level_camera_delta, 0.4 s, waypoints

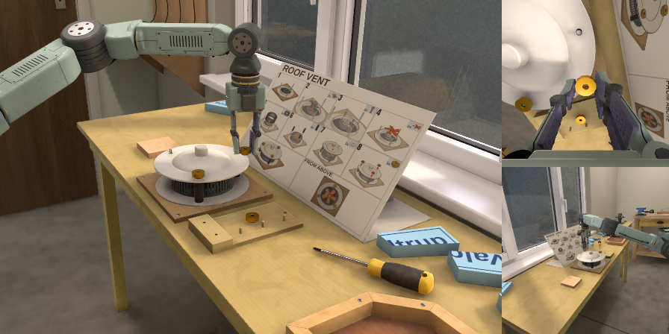R -9 442 1133, 0 100 0, 98 0 20, 28. Base. Camera 568, 0 40 92, 100 -1 0

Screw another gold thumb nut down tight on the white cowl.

R482496552500405500488 B500500500
